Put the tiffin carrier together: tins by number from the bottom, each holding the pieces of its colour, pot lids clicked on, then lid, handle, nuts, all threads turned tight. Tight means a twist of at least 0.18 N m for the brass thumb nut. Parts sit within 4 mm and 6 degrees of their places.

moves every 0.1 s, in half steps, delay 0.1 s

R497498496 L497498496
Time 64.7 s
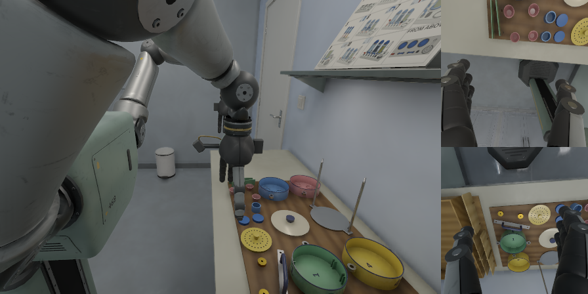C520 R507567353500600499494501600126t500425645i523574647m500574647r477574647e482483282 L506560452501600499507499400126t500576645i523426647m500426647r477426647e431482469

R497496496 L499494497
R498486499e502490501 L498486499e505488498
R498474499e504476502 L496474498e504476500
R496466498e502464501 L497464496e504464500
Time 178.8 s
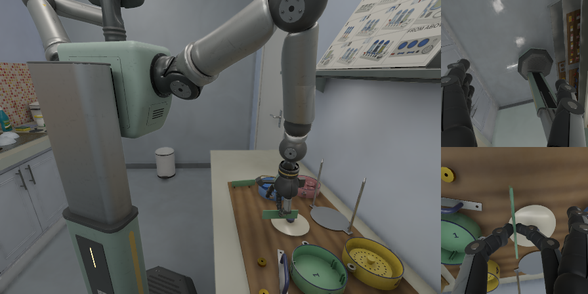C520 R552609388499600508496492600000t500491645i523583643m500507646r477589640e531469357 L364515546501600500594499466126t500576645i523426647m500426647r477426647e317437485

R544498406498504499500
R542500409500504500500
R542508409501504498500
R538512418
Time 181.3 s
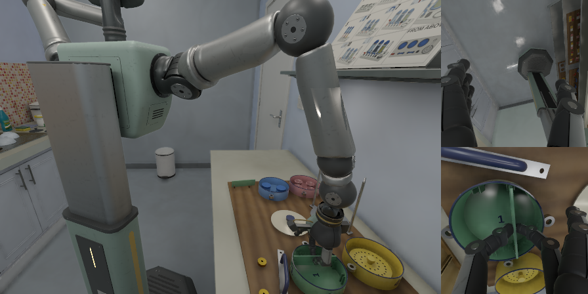C520 R567623356500599510499490599000t500491645i523582644m500507646r477589640e535480355 L364515546501600500594500466126t500576645i523426647m500426647r477426647e317437485

R496508498e500510496
hold
hold
hold
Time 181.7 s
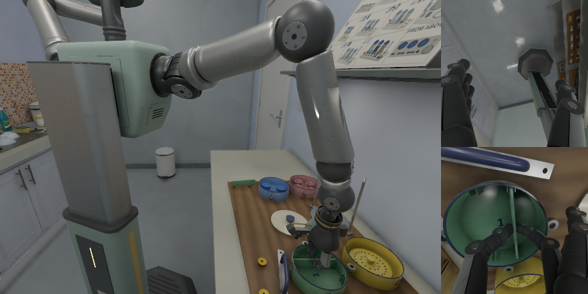C520 R567625356501599510499490599000t500491645i523582644m500507646r477589640e535483354 L364515546501600500594500466126t500576645i523426647m500426647r477426647e317437486

R498498499t500506498i500499500m500490496
Rt500502499m500497499
R498496499t500499500i500501500m500501500
Ri500501500
Rt500499500
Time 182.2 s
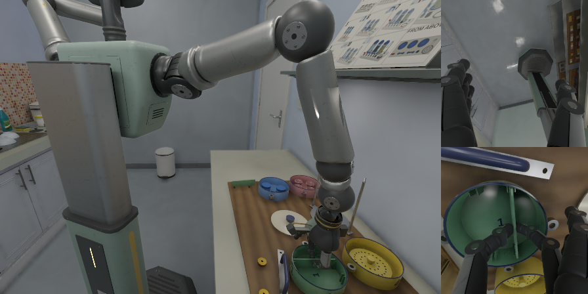C520 R567625356501599510499490599001t500490645i523581644m500509647r477589640e535482354 L364515546501600500594500466126t500576645i523426647m500426647r477426647e317437486

R498496499t500499500m500500499
R498480499t500497500m500503500
R497464501t500494500i500507496m500506500r500505497
R496462505i500511493r500506496
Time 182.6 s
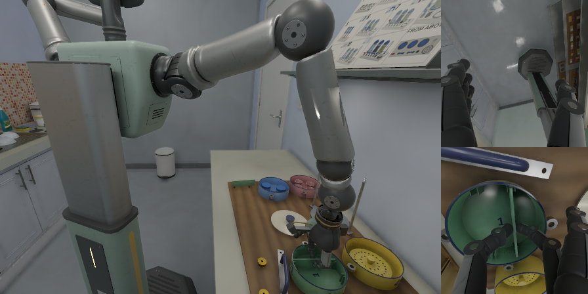C520 R567623356501599510499490599003t500488645i523582644m500510646r477589640e534481354 L364515546501600500594500466126t500576645i523426647m500426647r477426647e317437485

R491468514i500511493
R485476535500498500500i500510493r500509493
R480480559500496500500i500510493r500508493
R474488581500496500500i500508493r500505495
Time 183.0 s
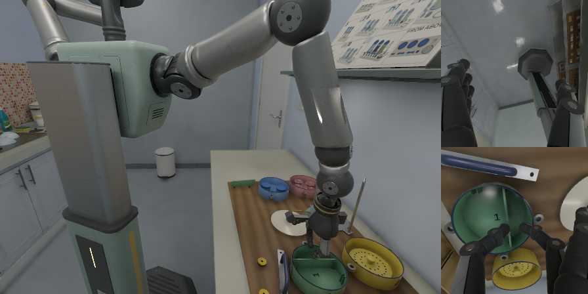C520 R565616360501600510498490599013t500483645i523594637m500515647r477595636e532475354 L364515546501600500594500466126t500576645i523426647m500426647r477426647e317437485

R469494596500496500500i500506495r500504496
R467496600500496500500r500503498
R466496601500496500500r500506495
R466498601500496500500r500506495e517518511
